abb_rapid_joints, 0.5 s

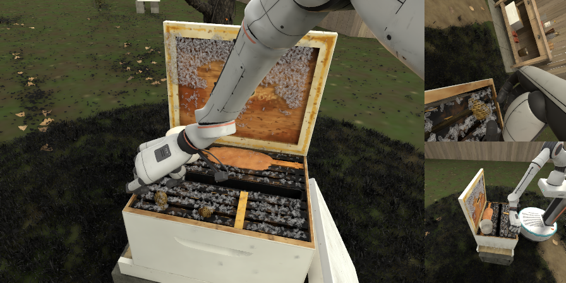R joints -38 60 85 -88 -41 25, 525 530 672, 36 24 -90, -57 82 0, 27, tips 24 33 155, 23 101 157, 9 62 106, -14 57 94, -31 55 85. Torso joints 504. Camera -20 262 1220, 82 17 -55, 22 -98 2
MoveAbsJ [-38.5,60.3,85.3,-87.8,-41.1,25.2], vmax, fine, tool0;
g_MoveTo 27.0;
Set_thumb [23.7,33.0,154.8];
Set_index [23.4,100.7,156.5];
Set_middle [8.8,61.9,105.8];
Set_ring [-13.9,56.7,94.1];
Set_little [-30.6,55.4,85.0];
Set_torso [503.5];

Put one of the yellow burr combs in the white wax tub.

MoveAbsJ [-38.5,61.9,84.5,-86.7,-41.0,23.8], vmax, fine, tool0;
g_MoveTo 26.8;
Set_thumb [23.7,32.9,154.7];
Set_index [23.4,100.2,156.7];
Set_middle [8.8,61.9,105.9];
Set_ring [-14.7,56.8,93.7];
Set_little [-29.9,55.7,84.3];
